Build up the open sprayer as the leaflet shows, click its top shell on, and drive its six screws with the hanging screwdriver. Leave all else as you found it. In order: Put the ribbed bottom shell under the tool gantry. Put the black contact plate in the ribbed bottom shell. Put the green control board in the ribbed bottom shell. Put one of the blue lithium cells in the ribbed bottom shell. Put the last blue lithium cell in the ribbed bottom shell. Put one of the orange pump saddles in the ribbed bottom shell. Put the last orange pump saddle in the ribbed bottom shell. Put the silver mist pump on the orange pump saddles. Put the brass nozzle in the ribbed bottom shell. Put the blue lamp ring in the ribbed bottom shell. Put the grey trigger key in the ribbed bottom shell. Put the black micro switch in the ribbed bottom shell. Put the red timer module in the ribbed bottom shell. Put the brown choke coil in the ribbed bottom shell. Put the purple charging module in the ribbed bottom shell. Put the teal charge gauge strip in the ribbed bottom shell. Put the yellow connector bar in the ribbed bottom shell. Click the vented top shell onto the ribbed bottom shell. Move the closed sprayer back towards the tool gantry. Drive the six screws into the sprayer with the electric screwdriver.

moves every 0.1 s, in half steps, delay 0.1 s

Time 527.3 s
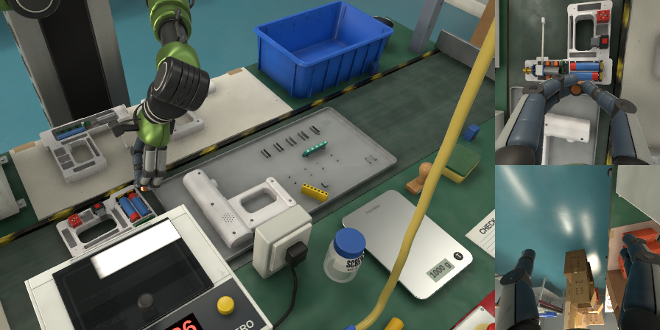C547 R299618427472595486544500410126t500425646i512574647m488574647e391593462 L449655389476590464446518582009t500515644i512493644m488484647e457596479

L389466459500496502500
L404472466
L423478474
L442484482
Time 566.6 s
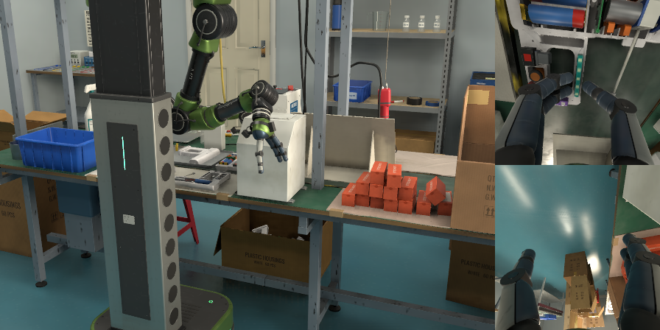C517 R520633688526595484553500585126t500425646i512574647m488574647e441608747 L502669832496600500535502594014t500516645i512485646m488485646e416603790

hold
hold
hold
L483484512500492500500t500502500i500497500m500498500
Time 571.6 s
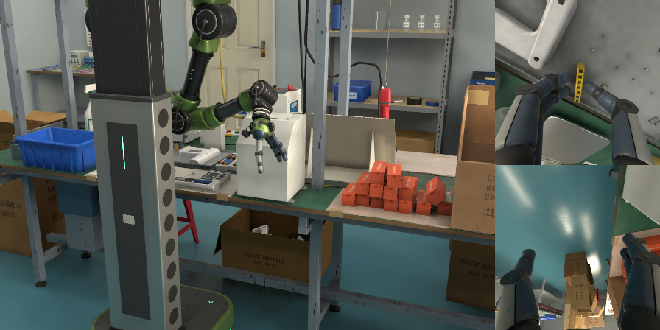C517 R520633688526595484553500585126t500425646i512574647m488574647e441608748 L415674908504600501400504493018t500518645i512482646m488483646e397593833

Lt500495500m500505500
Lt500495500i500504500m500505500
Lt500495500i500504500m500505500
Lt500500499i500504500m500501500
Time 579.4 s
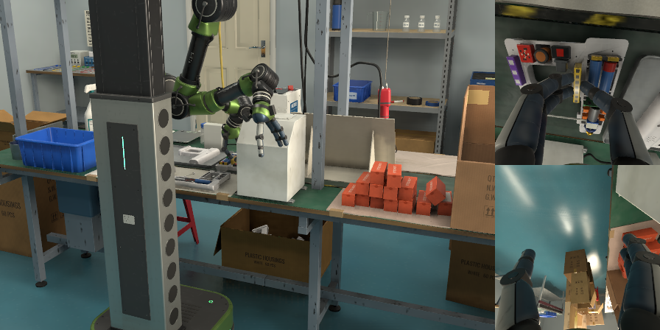C517 R520619688526595484553500585126t500425646i512574647m488574647e441594747 L486670831508600497409509540006t500511645i512488646m488489646e421586795

L498500499t500501500i500499500m500499500
Lt500502500i500498500m500498500
Lt500503500i500497500m500497500
Lt500503500i500496500m500496500
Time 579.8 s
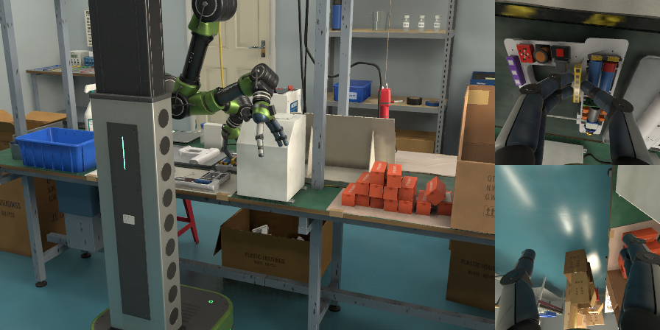C517 R520619688526595484553500585126t500425646i512574647m488574647e441594747 L486670831508600497409509540009t500513646i512486646m488488646e421586795

Lt500504500i500498500m500497500
hold
L498496499m500499500
L498492499
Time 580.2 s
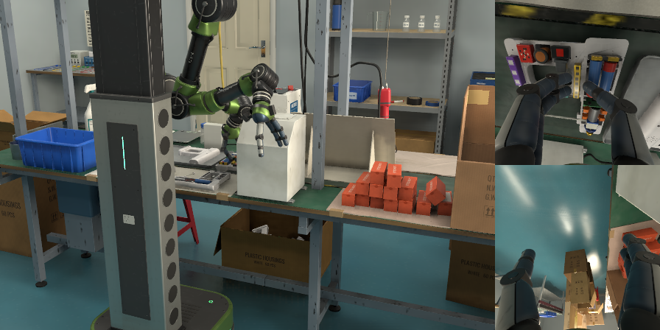C517 R520619688526595484553500585126t500425646i512574647m488574647e441594747 L486670831508600497409509540016t500517645i512484646m488484646e421586795

L498486499
L498480499
L496476498
L496482498
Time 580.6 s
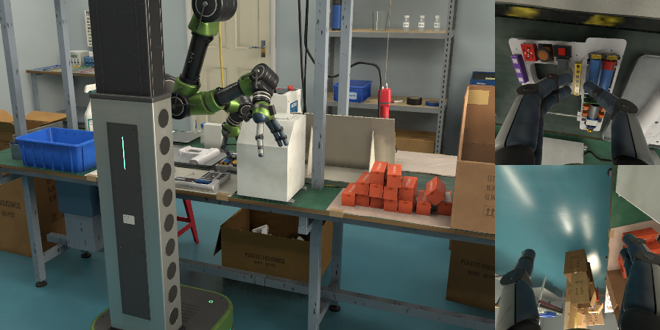C517 R520619688526595484553500585126t500425646i512574647m488574647e441594747 L486667831509600498409509540017t500518646i512484646m488484646e420586795

hold
hold
hold
L485486513502510501500t500505500i500495500m500495500
L472478526504522502500
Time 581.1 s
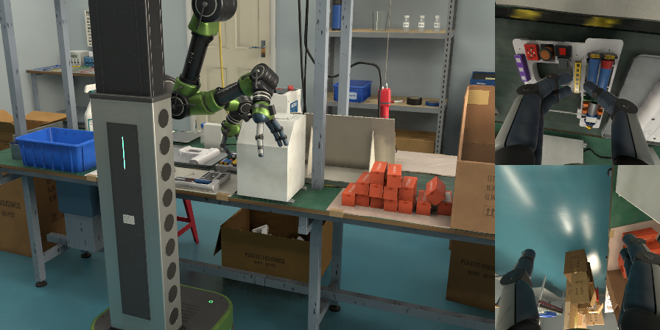C517 R520619688526595484553500585126t500425646i512574647m488574647e441594747 L486666831508600497409509540017t500518646i512484646m488484646e419587795

L452480543505538504500
L439492552505550507500t500502500m500498500
L433498559505556509500
L436502558506558510500
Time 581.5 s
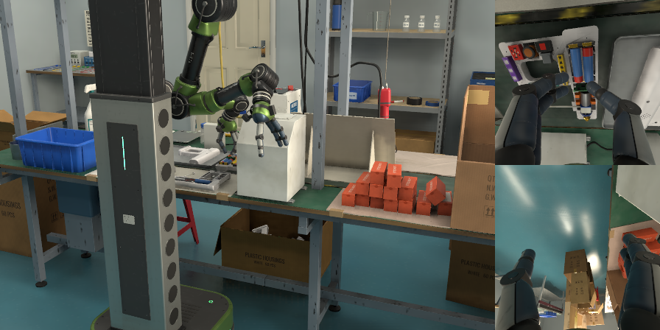C517 R520619688526595484553500585126t500425646i512574647m488574647e441594747 L479663837506600498418506557026t500522646i512479646m488479646e413590794

L440502555505560509500
L443502552505560509500
L445502549505560509500
L445502549504560511500
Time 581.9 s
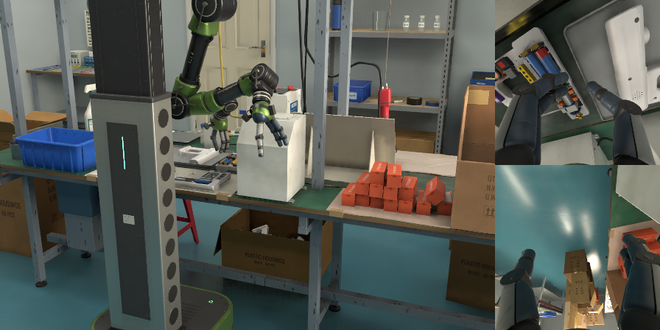C517 R520619688526595484553500585126t500425646i512574647m488574647e441594747 L468663849499600499447500585027t500523646i512479646m488479646e401595793

L446502547502560510500
L445502549502560510500
L445502549500560509500
L444502551499560511500
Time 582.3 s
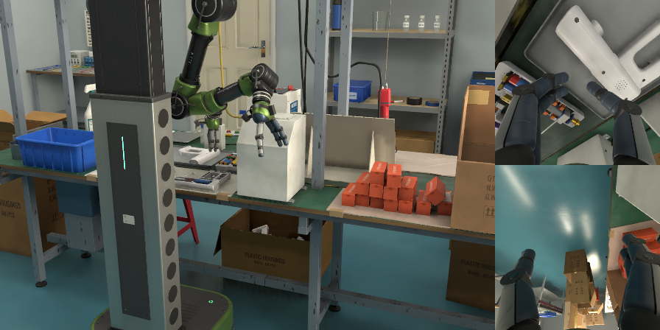C517 R520619688526595484553500585126t500425646i512574647m488574647e441594747 L459664857494600501477497597027t500523646i512479646m488479646e395597792

L443502552499560511500
L440504555497558510500
L440508555497556510500
L441510553497550510500
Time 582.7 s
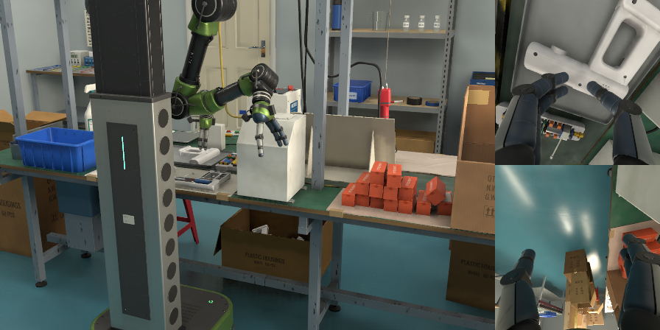C517 R520619688526595484553500585126t500425646i512574647m488574647e441594747 L450665866488599503514499599027t500523646i512479646m488479646e389599791

L449514544498540508500
L461516534497530505500
L477512520
L489506508499508502500
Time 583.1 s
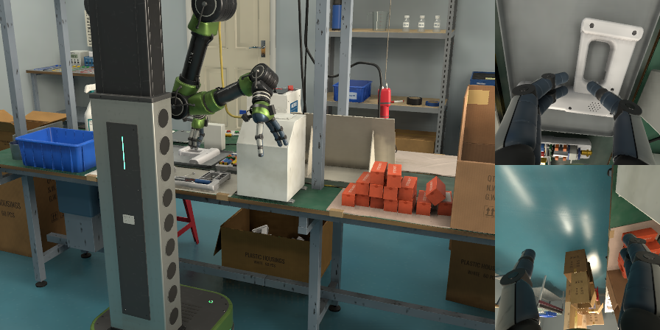C517 R520619688526595484553500585126t500425646i512574647m488574647e441594747 L441667875484599505539502592027t500523646i512479646m488479646e386599792

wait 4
L498498499
hold
hold
L498518499
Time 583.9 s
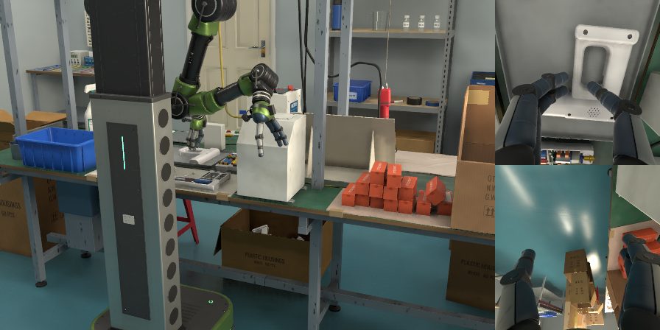C517 R520619688526595484553500585126t500425646i512574647m488574647e441594747 L439668876483598505542503591027t500523646i512479646m488479646e386599792

L498536499500498500500
L498546499
L498542499
L499528497
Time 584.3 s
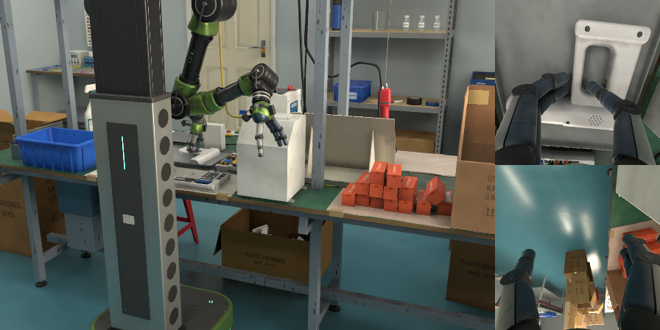C517 R520619688526595484553500585126t500425646i512574647m488574647e441594747 L439675876483598504541503591027t500523646i512479646m488479646e387598794

hold
hold
hold
hold
Lt500496500i500503500m500503500
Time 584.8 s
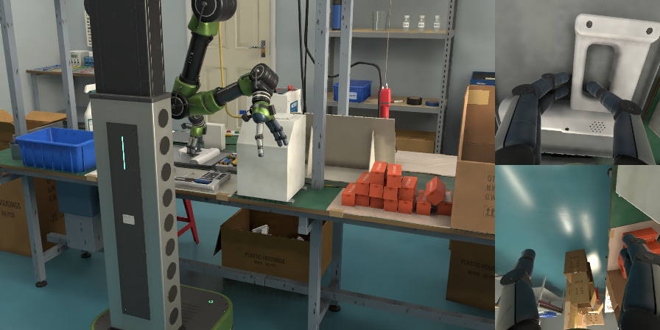C517 R520619688526595484553500585126t500425646i512574647m488574647e441594747 L439676876483598505541503591027t500523646i512479646m488479646e387598794

Lt500488500i500511500m500511500
Lt500491497i500506498m500506498
Lt500481492i500514495m500515495
Lt500476487i500520492m500520492
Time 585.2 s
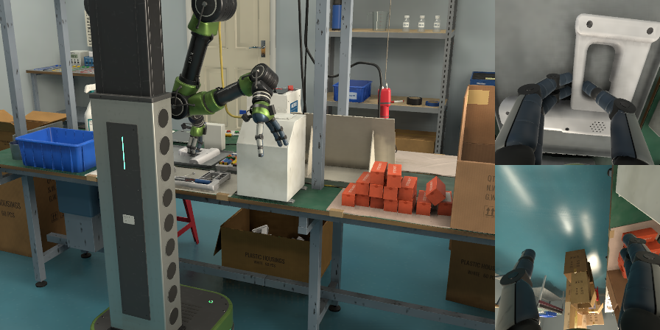C517 R520619688526595484553500585126t500425646i512574647m488574647e441594747 L439677876483598504541503591012t500514644i512485645m488485645e387598794

L500498500t500482492i500515495m500515495
Lt500485494i500513496m500513496
hold
hold
L498472499
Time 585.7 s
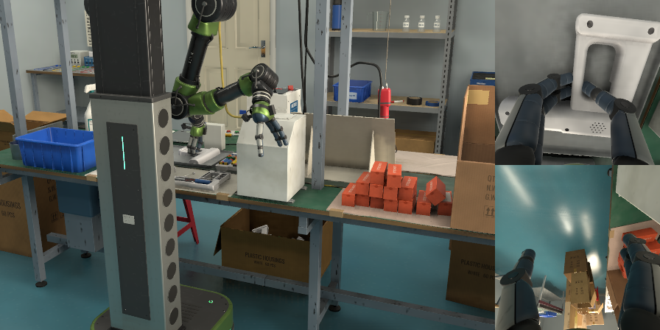C517 R520619688526595484553500585126t500425646i512574647m488574647e441594747 L439677876483598504541503591011t500514644i512486646m488486646e387598794

L501446498503494499500
L508430488504476495500
L516434477505456494500
L524450465508442493500
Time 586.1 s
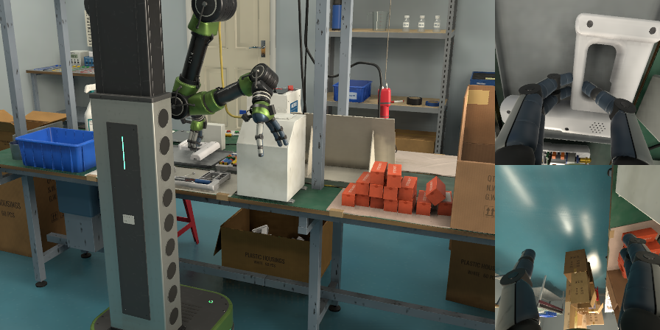C517 R520619688526595484553500585126t500425646i512574647m488574647e441594747 L440667874485599504530500595011t500514644i512486646m488486646e386599792

L532466458509436491500t500483492i500515494m500515494
L535480455507434490500t500480490i500516493m500517493
L535488455507434490500t500478489i500518492m500519492
L534494457504434491500
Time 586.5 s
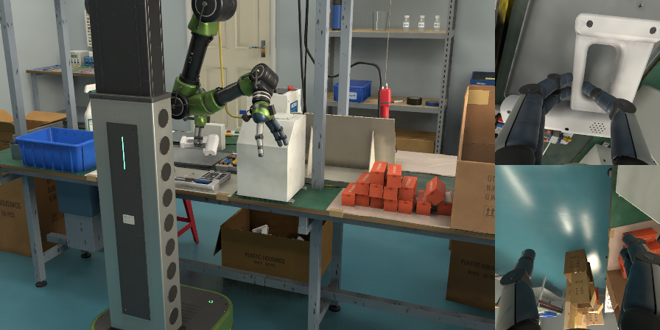C517 R520619688526595484553500585126t500425646i512574647m488574647e441594747 L445662868489599504496496600010t500513644i512486646m488486646e388599791

L532498458504434491500t500483492i500514494m500514494
L533498460504434493500t500486494i500512495m500513495
L530498461504434493500
L531498464502434492500
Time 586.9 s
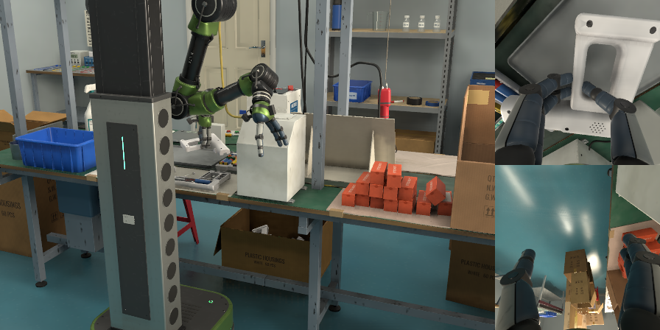C517 R520619688526595484553500585126t500425646i512574647m488574647e441594747 L451662861492600503457494590010t500514644i512486646m488486646e393598792

L531498464502436492500t500483492i500515494m500515494
L532498467500436491500t500484493i500514494m500514494
L530498466499436493500t500485494i500513495m500513495
L530498466499434493500t500484493m500514494
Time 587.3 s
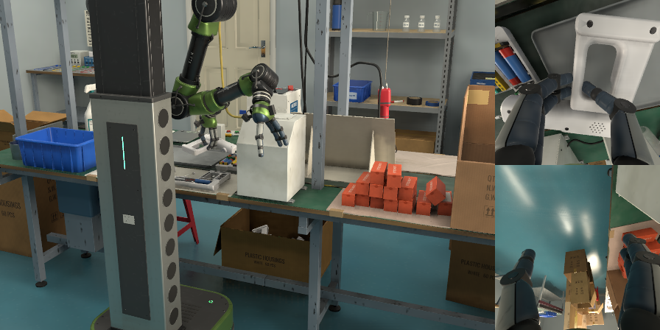C517 R520619688526595484553500585126t500425646i512574647m488574647e441594747 L457662854497600502425496566010t500514644i512486646m488486646e400595794

L530498466499434493500t500482491i500515493m500516493
L530498466500436487500t500479490i500517492m500518492
L532498467503440481500t500478489i500518492m500519491
L527500467502442474500
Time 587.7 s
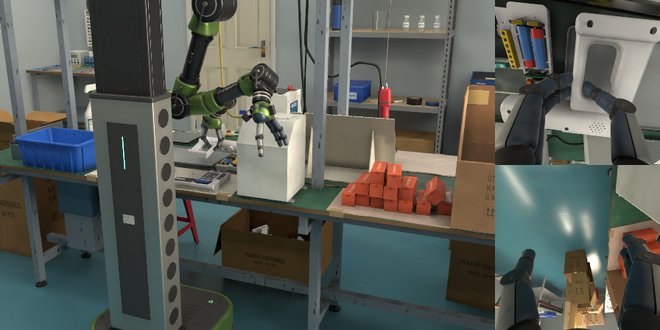C517 R520619688526595484553500585126t500425646i512574647m488574647e441594747 L463662848503600502405502532010t500513644i512486646m488486646e405593797

L527500467504444469500t500481491i500516493m500517492
L527500468502444468500t500485493i500513494m500514494
L528498469500442469500t500482492i500515494m500516493
L528498469493440472500t500484493i500513494m500514494
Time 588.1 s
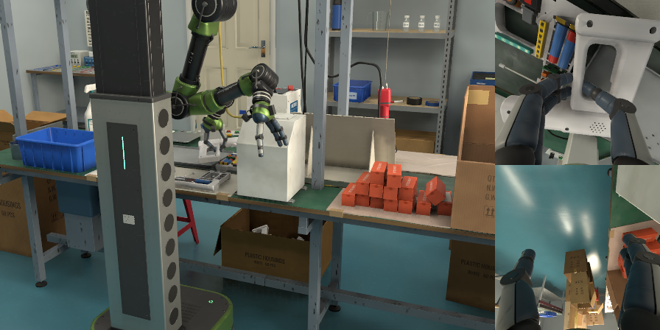C517 R520619688526595484553500585126t500425646i512574647m488574647e441594747 L469662842521597508402521494010t500514644i512486646m488487646e401595794

L527498471490440475500t500482492i500515494m500516493
L527498471486438482500t500480490i500517492m500518492
L528498469484438488500t500481491i500517493m500517493
L531498468479438492500t500485493i500513494m500514494
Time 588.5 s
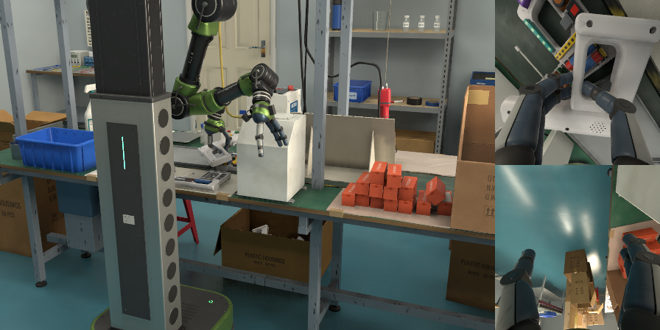C517 R520619688526595484553500585126t500425646i512574647m488574647e441594747 L474662838529595511413531462010t500514644i512486646m488487646e400595793

L533500469477440498500t500482492i500515494m500516493
L535500468472442502500t500480490i500517492m500518492
L538500467469444509500t500479489i500518492m500519491
L542502465469446514500
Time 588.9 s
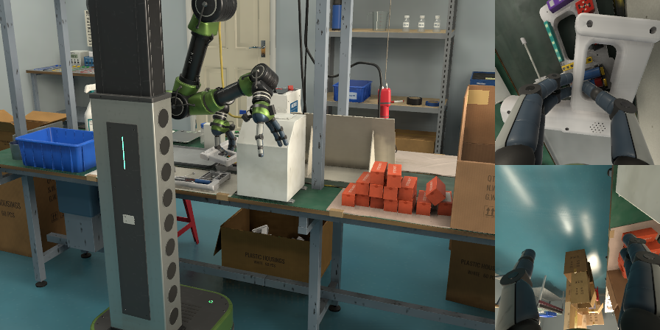C517 R520619688526595484553500585126t500425646i512574647m488574647e441594747 L480663832526596507433523429010t500514644i512487646m488487646e403594795

L544504464470450516500t500479490
L541510462477454511500
L535514466484460506500
L519512476491472500500
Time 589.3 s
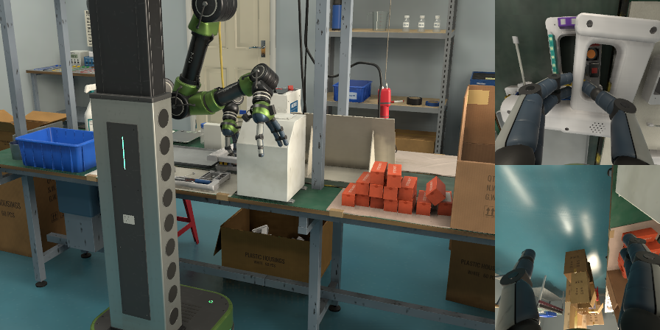C517 R520619688526595484553500585126t500425646i512574647m488574647e441594747 L487664826516599498457505410010t500513644i512486646m488487646e413589800

R496498498 L508504488
Lt500482492i500517493m500517492
Lt500487495i500513495m500513494
hold
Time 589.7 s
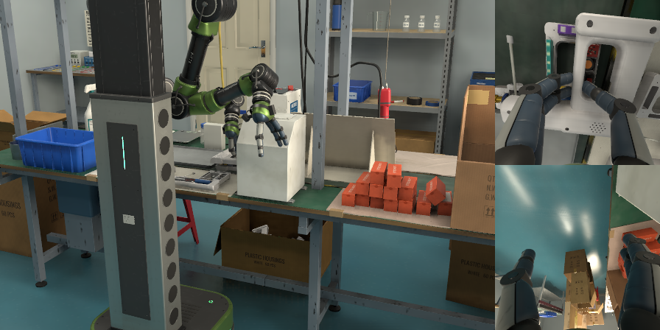C517 R520619688526595484553500585126t500425646i512574647m488574647e441594747 L489665823517599496465503406010t500514644i512487646m488487646e414588800

Lt500486494
Li500512495
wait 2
R496502498 L498496499
R498510499e500512500 Le498514499
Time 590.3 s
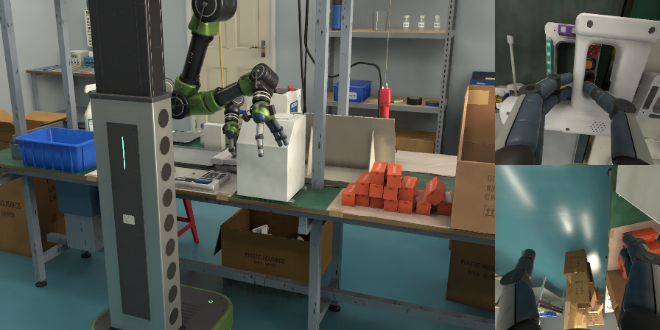C517 R520619688526595484553500585126t500425646i512574647m488574647e441594747 L489665823517598496465503406011t500514644i512487646m488487646e413588800

R498520499e500522500 Le496524498
R498526499e501530498 L498500499e495534497
R498524499e501528498 Le495530497
R498516499e500520500 L498500499
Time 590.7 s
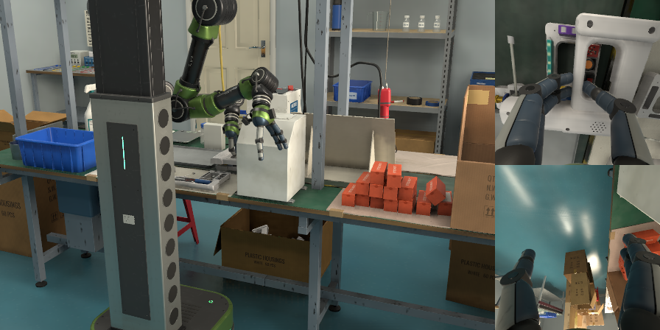C517 R520623688526595484553500585126t500425646i512574647m488574647e441598747 L490665824517598497465503406010t500514644i512487646m488487646e413593800

hold
hold
hold
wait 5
L504498511
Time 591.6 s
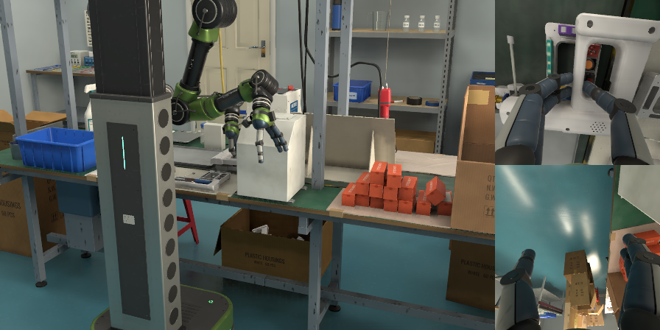C517 R520624688526595484553500585126t500425646i512574647m488574647e441599747 L489665824517598496465503406010t500514644i512487646m488487646e412594800

L508498524
L512498535502500501500
L515498538
L514498536503502504500
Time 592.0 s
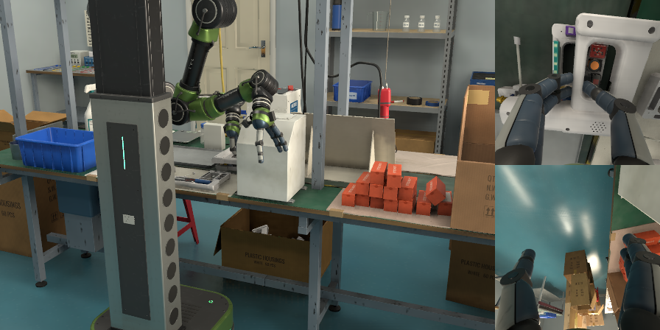C517 R520624688526595484553500585126t500425646i512574647m488574647e441599747 L491665827517599497465503406010t500514644i512487646m488487646e415592802

L514498536
L512504530
L508510524
L505514513
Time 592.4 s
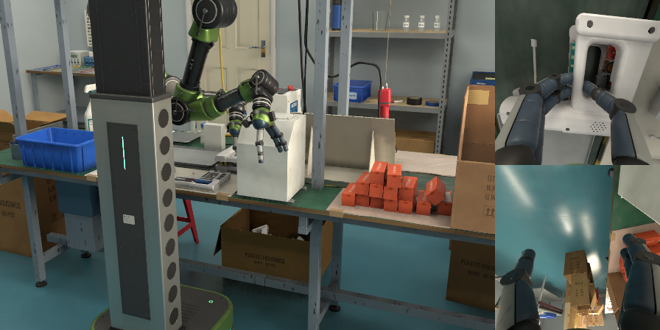C517 R520624688526595484553500585126t500425646i512574647m488574647e441599747 L494666833515599498464503407010t500514644i512487646m488487646e421587807

L499516506
L497516501
L498514499
L498512499
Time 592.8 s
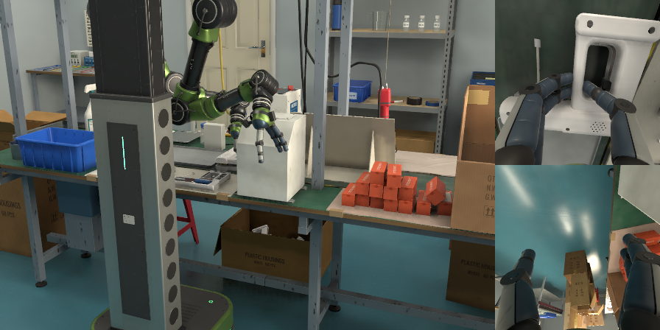C517 R520624688526595484553500585126t500425646i512574647m488574647e441599747 L494669835515599498464503407010t500514644i512487646m488487646e424584809

L498512499
L498512499
L498510499
hold
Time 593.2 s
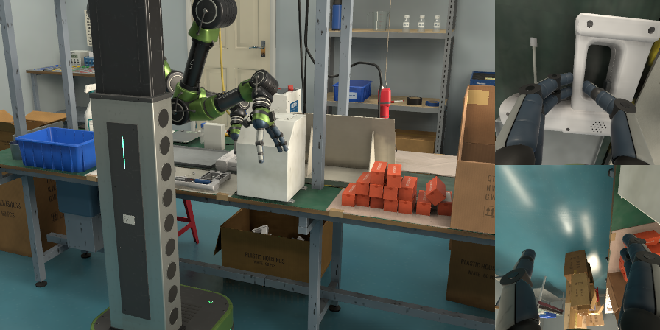C517 R520624688526595484553500585126t500425646i512574647m488574647e441599747 L495671835515599498464503407010t500514644i512487645m488487645e425583810

L496506498t500483493i500514494m500515494
R498500499 Lt500481492i500516493m500517493
Lt500479490i500518492m500519492
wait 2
L498500499
L498494499
